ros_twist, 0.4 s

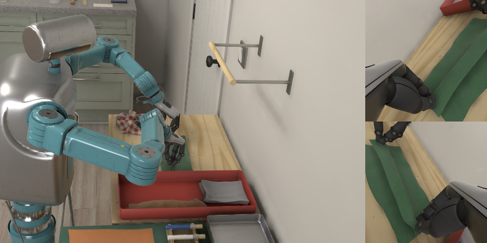R 509 -27 41, 0 1 -100, 90 43 0, 0, tips 14 37 125, 19 49 125, 4 48 126. L 522 192 39, 0 -1 -100, -95 31 -1, 0, tips 13 -40 125, 19 -46 124, 5 -50 126. Base. Camera 238 -1571 1019, 17 87 -46, 99 -15 8

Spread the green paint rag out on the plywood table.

right_twist: {linear: {x: -0.023, y: 0.001, z: -0.024}, angular: {x: 0.00, y: 0.00, z: 0.00}}
right_gripper: {position: 0.000}
right_thumb: {thumb_x: 0.000, thumb_y: 0.000, thumb_z: 0.000}
right_index: {index_x: 0.000, index_y: 0.000, index_z: 0.000}
right_middle: {middle_x: 0.000, middle_y: 0.000, middle_z: 0.000}
left_twist: {linear: {x: -0.021, y: -0.001, z: -0.022}, angular: {x: 0.00, y: 0.00, z: 0.00}}
left_gripper: {position: 0.000}
left_thumb: {thumb_x: 0.000, thumb_y: 0.000, thumb_z: 0.000}
left_index: {index_x: 0.000, index_y: 0.000, index_z: 0.000}
left_middle: {middle_x: 0.000, middle_y: 0.000, middle_z: 0.000}
cmd_vel: {linear: {x: 0.000, y: 0.000}, angular: {z: 0.000}}
